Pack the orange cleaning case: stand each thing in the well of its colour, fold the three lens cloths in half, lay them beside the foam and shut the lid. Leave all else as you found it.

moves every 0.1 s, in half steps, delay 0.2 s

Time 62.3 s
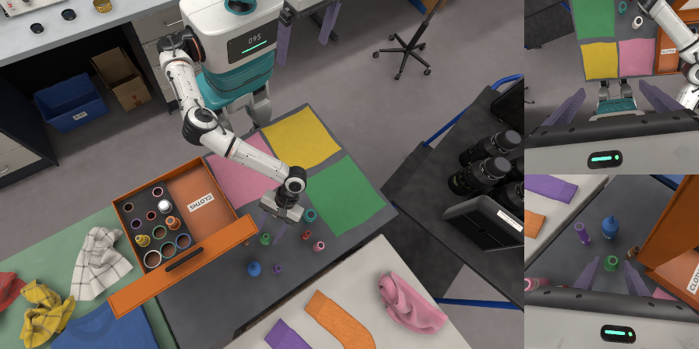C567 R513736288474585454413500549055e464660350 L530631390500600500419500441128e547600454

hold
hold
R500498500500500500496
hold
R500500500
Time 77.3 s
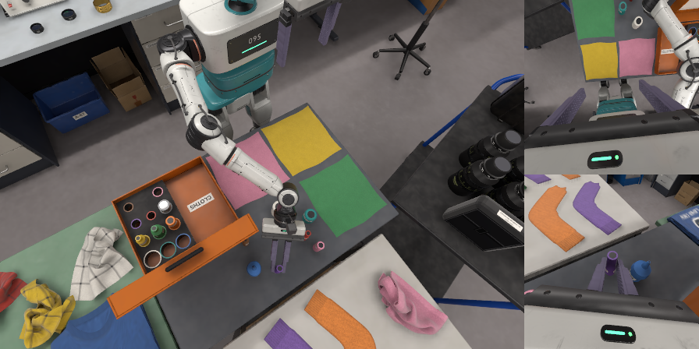C567 R523733263495567426400500507024e466666350 L530631390500600500419500441128e547600454

R496416528500502500500
R492440558500506500500e476446499
R489470585500508500500e472452500
R487486599500510500500e478462501
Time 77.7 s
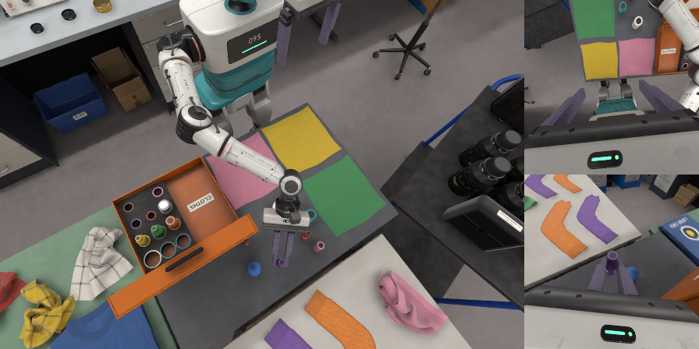C567 R523714270494567426400501508024e459653349 L530631390500600500419500441128e547600454

R487492601502510500500
R483494601502510502500
R479494600500512502500
R469492597500516500500
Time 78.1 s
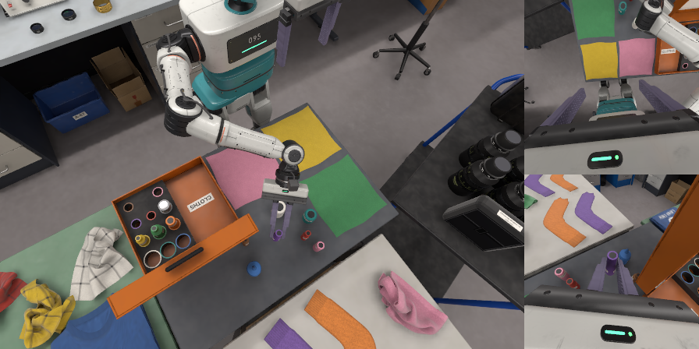C567 R520712289490567426401501514024e456647349 L530631390500600500419500441128e547599454

R456494591502518500500e493480505
R437494583502524500500e487480504
R422496573502528502500e484484502
R411496561502530502500
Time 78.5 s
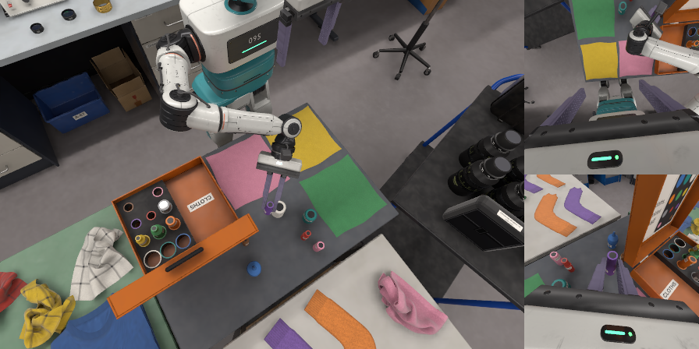C567 R510710311480567428404501527024e453641350 L530631390500600500419500441128e547600454

R406496552500532500500e470482500
R401496548500532500500e467472506
R400496543502532502500e464466509
R397498535502532502500e455472508
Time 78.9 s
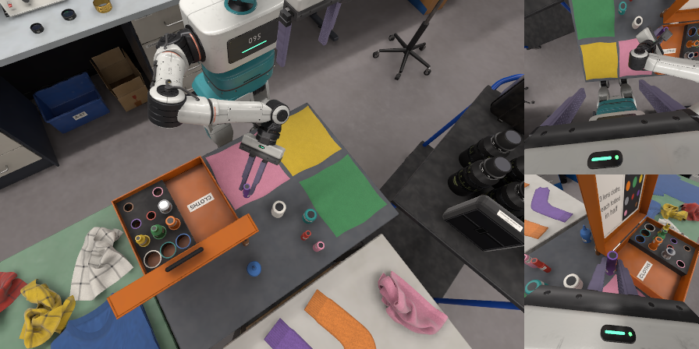C567 R493709322467567433411501545024e448639350 L530631390500600500419500441128e547600454

R394500523502530500500e441488502
R392502506502526500500e426502498
R394504492500522500500e417510501
R400504479500518502500
